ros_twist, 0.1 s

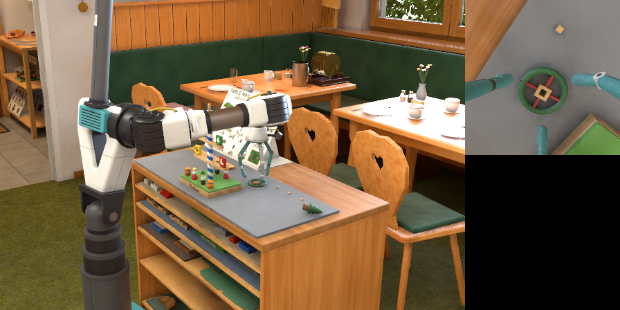R 643 -116 803, 0 0 -100, -100 8 0, 86, tips 0 -50 200, 43 25 199, -43 25 200. Base. Camera -987 -1546 1628, 68 66 -32, 69 -72 0

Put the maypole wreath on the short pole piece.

twist: {linear: {x: -0.001, y: 0.001, z: -0.042}, angular: {x: 0.00, y: 0.00, z: 0.00}}
gripper: {position: 0.087}
thumb: {thumb_x: 0.000, thumb_y: 0.000, thumb_z: 0.000}
index: {index_x: 0.000, index_y: 0.000, index_z: 0.000}
middle: {middle_x: 0.000, middle_y: 0.000, middle_z: 0.000}
cmd_vel: {linear: {x: 0.000, y: 0.000}, angular: {z: 0.00}}
